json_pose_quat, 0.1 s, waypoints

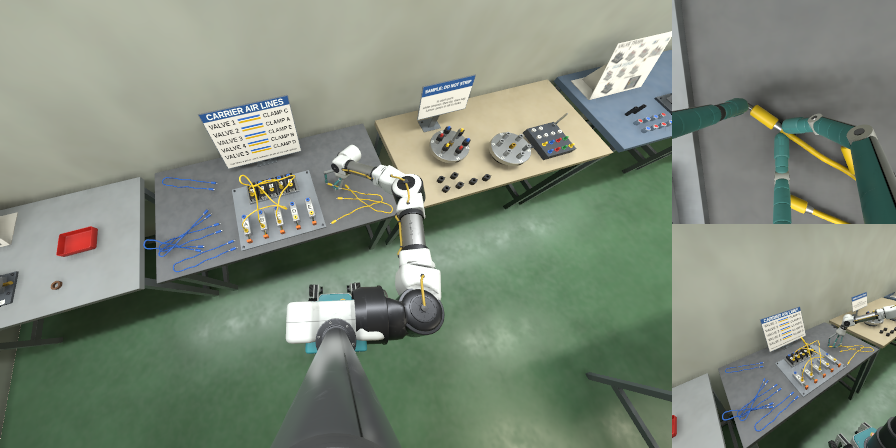R 706 -21 15, 8 25 -96, -30 -92 -26, 29, tips 0 -47 200, 4 2 199, -11 3 200. Base. Head -2 69. Camera 35 -7 1143, 36 -1 -93, -4 -100 0
{"arm": {"position": [0.706, -0.021, 0.015], "rotation": [0.131, -0.979, 0.156, -0.021], "gripper": 0.029, "thumb": [0.000, -0.047, 0.200], "index": [0.004, 0.002, 0.199], "middle": [-0.011, 0.003, 0.200]}, "base": [0.000, 0.000, 0.000], "head": [-0.037, 1.200]}

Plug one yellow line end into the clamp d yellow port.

{"arm": {"gripper": 0.027, "thumb": [0.000, -0.046, 0.199], "index": [-0.009, 0.001, 0.194], "middle": [-0.001, 0.001, 0.197]}}
